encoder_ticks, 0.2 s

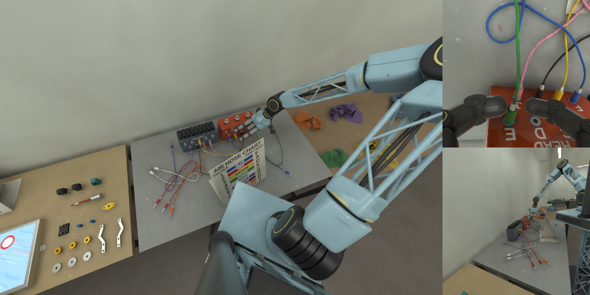R joints 20 47 49 122 -48 26 -81, 566 257 88, -1 26 -97, -79 59 17, 22, tips 0 -24 158, 30 124 157, 0 22 160, -30 124 157. Torso joints 585. Camera -1 229 867, 42 19 -89, 40 -92 0
2271,2580,2606,3438,1507,2344,1128,22,0,-24,158,30,124,157,0,22,160,-30,124,157,585

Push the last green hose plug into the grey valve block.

2280,2561,2634,3427,1554,2419,1129,22,0,-24,158,30,125,157,0,22,160,-30,124,157,585
